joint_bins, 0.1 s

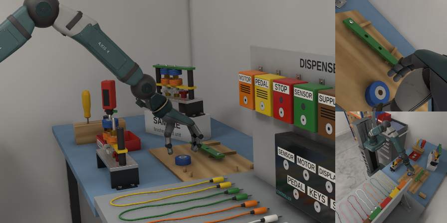R joints 5 45 93 5 0, 703 -37 878, 0 0 -100, 100 -8 0, 60, tips 15 9 124, 22 84 125, 4 85 125. Torso joints 625. Base. Camera 59 -1483 1320, 38 90 -20, 92 -40 -6

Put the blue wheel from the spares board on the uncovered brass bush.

128 130 129 125 128 156 128 130 128 128 127 128 128 128 128 128 128 128 128
